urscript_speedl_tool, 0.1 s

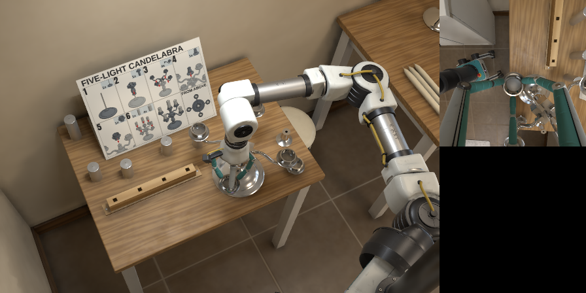R 82 1328 657, -2 100 -7, 6 7 100, 46, tips 0 -29 199, 27 15 199, -25 15 199. Base. Camera 1552, 3 86 50, 100 -4 0

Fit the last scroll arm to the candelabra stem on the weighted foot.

speedl(in_tool([-0.055, 0.068, -0.194, -0.04, -0.01, -0.05]), a=5)
rq_move(166)
set_thumb([0.000, -0.047, -0.001])
set_index([0.027, 0.017, -0.001])
set_middle([-0.033, 0.018, -0.002])
set_base([0.000, 0.000, 0.00])
